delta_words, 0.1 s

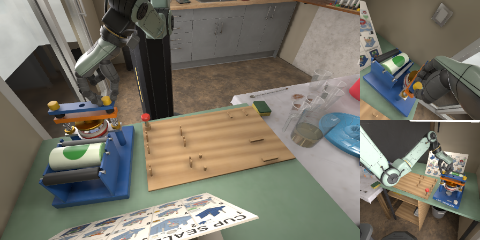R -228 297 411, 1 100 0, -96 1 -29, 17, tips 18 37 148, 31 74 149, 8 72 149, -14 52 68. Camera 1328, -1 69 72, 100 1 0

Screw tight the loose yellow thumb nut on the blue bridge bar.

R left 1 up 1 near 2 cw 17 tipleft 1 close 15t504512497i499495498m500496498r500500500
